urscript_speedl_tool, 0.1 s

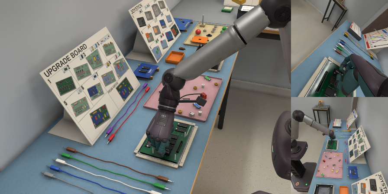R 44 674 652, 0 100 0, -41 0 -91, 5, tips 17 33 106, 18 60 108, 7 45 63, -10 42 56, -22 42 51. Base. Camera 693, -2 57 82, 100 3 0

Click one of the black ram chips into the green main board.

speedl(in_tool([0.001, -0.001, 0.008, 0.00, 0.00, 0.00]), a=5)
rq_move(255)
set_thumb([0.000, 0.000, 0.000])
set_index([0.000, 0.000, 0.000])
set_middle([0.000, 0.000, 0.000])
set_ring([0.000, 0.000, 0.000])
set_little([0.000, 0.000, 0.000])
set_base([0.000, 0.000, 0.00])
